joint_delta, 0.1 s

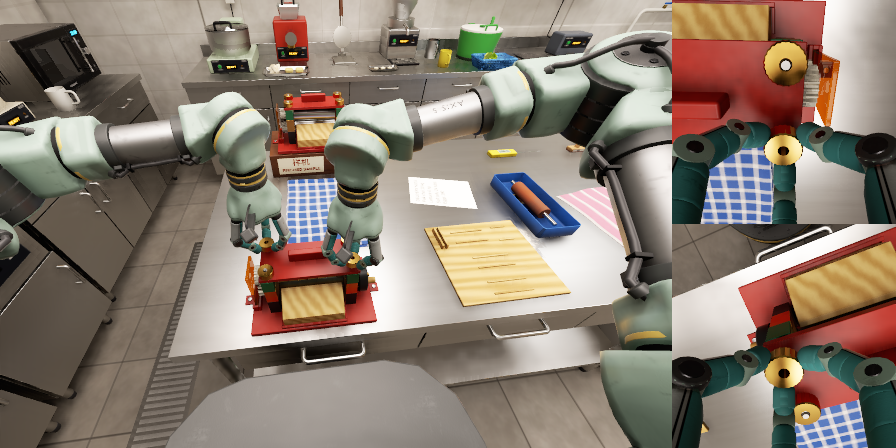R joints 111 25 -108 116 -103 89 -161, 419 -80 164, 0 0 -100, 77 64 0, 24, tips 0 -20 146, 17 10 146, -17 10 146. L joints 98 26 -93 103 -118 108 163, 477 86 163, 0 0 -100, -52 86 0, 23, tips 0 19 146, 17 -10 146, -18 -9 146. Torso joints 382. Base. Head -7 45. Camera 108 -10 570, 70 -9 -71, -12 -99 0

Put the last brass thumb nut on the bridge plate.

R495500498500495497510485t500512495i486492493m514492493 L496499498500498495493485t500488494i486507492m516508491 B500500500
